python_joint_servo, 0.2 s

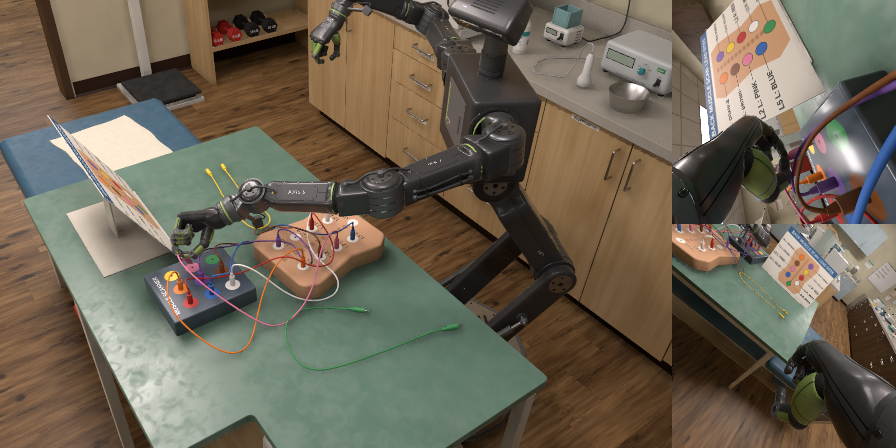R joints 82 91 -60 101 110 -78 -23, 403 -430 1109, -1 1 -100, 81 58 0, 11, tips 17 28 107, 17 66 108, 6 43 74, -10 40 66, -21 39 60. L joints 83 24 -94 42 29 -35 0, 797 334 997, 49 72 -49, -83 56 0, 0, tips 17 -38 107, 19 -52 108, 7 -45 62, -10 -43 56, -22 -42 51. Torso joints 429. Base. Camera 550 1476 1989, -7 -78 -62, -100 9 1
right.servo_j([1.434, 1.584, -1.049, 1.763, 1.915, -1.355, -0.400])
right.gripper.move(0.011)
right.move_thumb(0.017, 0.028, 0.107)
right.move_index(0.017, 0.066, 0.108)
right.move_middle(0.006, 0.043, 0.074)
right.move_ring(-0.010, 0.040, 0.066)
right.move_little(-0.021, 0.039, 0.060)
left.servo_j([1.455, 0.424, -1.635, 0.739, 0.508, -0.603, -0.003])
left.gripper.move(0.000)
left.move_thumb(0.017, -0.038, 0.107)
left.move_index(0.019, -0.052, 0.108)
left.move_middle(0.007, -0.045, 0.062)
left.move_ring(-0.010, -0.043, 0.056)
left.move_little(-0.022, -0.042, 0.051)
torso.move(0.429)
base.move(0.000, 0.000, 0.000)

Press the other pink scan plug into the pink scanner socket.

right.move_thumb(0.017, 0.028, 0.106)
right.move_middle(0.006, 0.044, 0.074)
left.servo_j([1.441, 0.421, -1.638, 0.732, 0.457, -0.593, 0.034])
left.move_thumb(0.019, -0.045, 0.103)
left.move_index(0.020, -0.046, 0.104)
left.move_ring(-0.011, -0.043, 0.056)
left.move_little(-0.021, -0.041, 0.051)
